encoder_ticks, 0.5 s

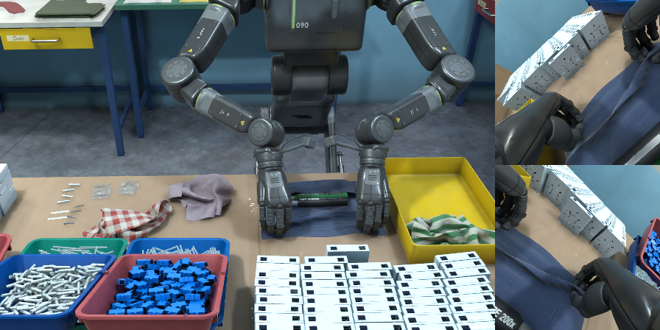R joints 56 31 -74 82 31 -55 53, 573 -133 13, 2 1 -100, 99 13 2, 9, tips 16 39 121, 21 62 124, 4 65 124, -13 63 122, -27 64 109. L joints 59 23 -79 79 29 -58 59, 569 63 13, 1 -1 -100, -99 14 -1, 5, tips 16 -44 119, 21 -61 123, 4 -67 124, -12 -66 122, -28 -68 110. Torso joints 296. Base. Camera 1562 -225 808, -85 1 -53, 2 100 -1
2683,2403,1208,2985,2397,1421,2647,9,16,39,121,21,62,124,4,65,124,-13,63,122,-27,64,109,2719,2306,1149,2950,2377,1383,2717,5,16,-44,119,21,-61,123,4,-67,124,-12,-66,122,-28,-68,110,296,0,0,2048

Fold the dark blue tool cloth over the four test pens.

2677,2407,1205,2990,2398,1418,2648,0,17,49,118,21,53,122,4,60,123,-13,59,122,-27,61,109,2714,2309,1147,2954,2376,1380,2719,16,15,-32,124,21,-62,125,4,-62,126,-12,-63,122,-27,-65,110,296,0,0,2048
